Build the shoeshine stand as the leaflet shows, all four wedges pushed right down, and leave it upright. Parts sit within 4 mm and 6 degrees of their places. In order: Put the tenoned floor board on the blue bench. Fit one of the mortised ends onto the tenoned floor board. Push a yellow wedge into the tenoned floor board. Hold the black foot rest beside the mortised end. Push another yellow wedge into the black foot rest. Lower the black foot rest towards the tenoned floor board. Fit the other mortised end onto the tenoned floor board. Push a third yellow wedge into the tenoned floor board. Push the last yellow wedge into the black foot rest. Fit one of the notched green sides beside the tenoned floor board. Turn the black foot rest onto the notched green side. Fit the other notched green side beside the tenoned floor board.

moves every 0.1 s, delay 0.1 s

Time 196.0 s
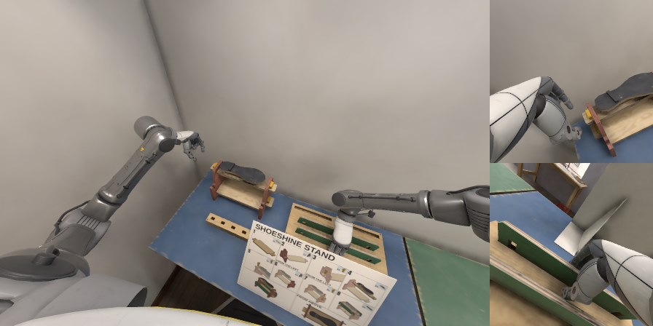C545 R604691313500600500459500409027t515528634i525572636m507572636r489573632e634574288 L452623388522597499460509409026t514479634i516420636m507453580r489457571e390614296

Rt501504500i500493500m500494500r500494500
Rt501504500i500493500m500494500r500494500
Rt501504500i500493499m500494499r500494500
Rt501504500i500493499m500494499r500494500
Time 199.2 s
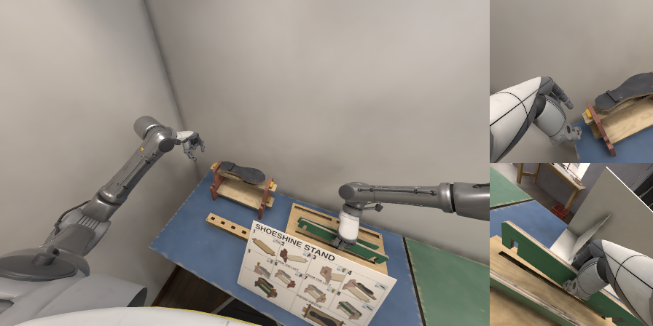C545 R604679313500600500459500409004t516538634i525558636m506558635r489557631e639565285 L452623388522597499460509409026t514479634i516420636m507453580r489457571e390614296

Rt500524491
Rt500524491
Rt500523491
Rt500523491
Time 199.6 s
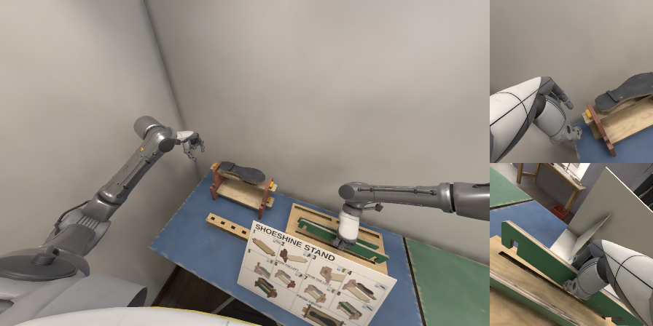C545 R604679313500600500459500409004t516538634i524558636m506558635r489557631e638565285 L452623388522597499460509409026t514478634i516420636m507453580r489457571e390614296

Rt499523491
Rt499523491
Rt499523491
Rt499523491
R499494499t499523491
R498483501t499523491e500488503
R497470504t499523491e502479502
R496457506t499523491e503473501
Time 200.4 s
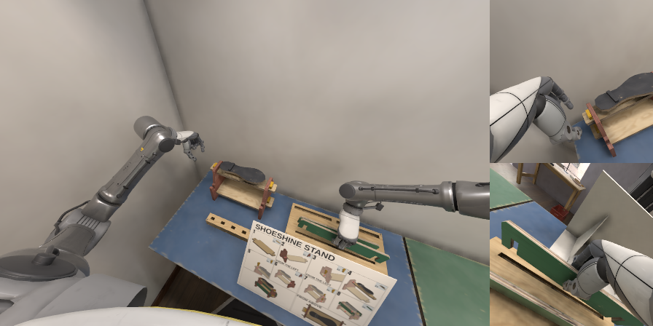C545 R604676313500600500459500409004t516538634i524558636m506558635r489557631e639563285 L452623388522597499460509409026t514478634i516420636m507453580r489457571e390614296

R495450507t499523491
R495446507t498523491
R494447506t498523491e502470497
R493447507500501500500t498523491e500469498
